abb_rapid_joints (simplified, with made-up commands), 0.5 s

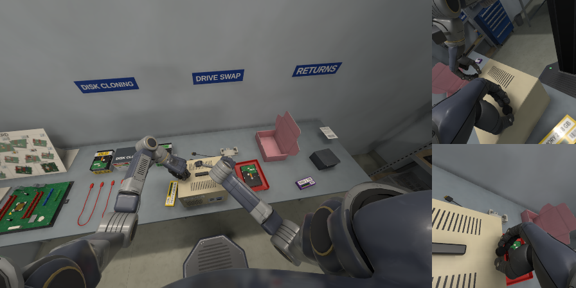R joints 32 8 -67 94 -25 -80 64, 447 -111 994, -1 0 -100, 89 -46 -1, 22, tips 16 29 124, 25 66 125, 7 66 125, -11 43 56, -22 42 51. L joints 17 33 -31 62 52 -99 -101, 454 109 995, 0 0 -100, 41 91 0, 22, tips 18 -28 124, 24 -64 125, 7 -66 125, -10 -43 56, -22 -42 51. Torso joints 824. Base. Head -10 52. Camera 107 -13 1679, 60 -11 -79, -17 -98 0
T_ROB_R: MoveAbsJ [32.2,8.4,-66.9,93.8,-24.8,-80.4,63.6], v10, fine, tool0;
T_ROB_R: g_MoveTo 22.0;
T_ROB_R: Set_thumb [16.4,28.8,123.7];
T_ROB_R: Set_index [24.7,65.6,124.8];
T_ROB_R: Set_middle [6.9,66.0,125.0];
T_ROB_R: Set_ring [-10.5,42.8,56.2];
T_ROB_R: Set_little [-21.9,41.6,51.0];
T_ROB_L: MoveAbsJ [17.1,32.5,-31.1,61.5,52.3,-98.6,-101.4], v10, fine, tool0;
T_ROB_L: g_MoveTo 21.7;
T_ROB_L: Set_thumb [17.7,-28.4,124.2];
T_ROB_L: Set_index [24.1,-64.4,125.0];
T_ROB_L: Set_middle [6.6,-65.8,125.1];
T_ROB_L: Set_ring [-10.4,-43.4,55.6];
T_ROB_L: Set_little [-22.0,-41.7,50.9];
Set_torso [824.4];
Set_base [0.0,0.0,0.0];
Set_head [-10.0,52.0];

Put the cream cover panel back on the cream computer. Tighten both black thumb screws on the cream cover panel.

T_ROB_R: MoveAbsJ [46.8,-2.4,-55.8,98.5,3.9,-60.6,-10.1], v150, fine, tool0;
T_ROB_R: g_MoveTo 22.9;
T_ROB_R: Set_thumb [15.5,27.9,124.5];
T_ROB_R: Set_index [24.6,65.6,125.6];
T_ROB_R: Set_middle [7.0,65.7,125.1];
T_ROB_R: Set_ring [-10.4,41.8,59.9];
T_ROB_R: Set_little [-21.3,40.6,54.0];
T_ROB_L: MoveAbsJ [21.1,14.2,-24.6,83.4,39.2,-80.8,-66.1], v200, fine, tool0;
T_ROB_L: g_MoveTo 19.4;
T_ROB_L: Set_thumb [18.4,-31.2,123.3];
T_ROB_L: Set_index [23.9,-64.7,125.2];
T_ROB_L: Set_middle [6.6,-66.5,125.2];
T_ROB_L: Set_ring [-10.7,-43.7,55.4];
T_ROB_L: Set_little [-21.3,-40.9,51.5];
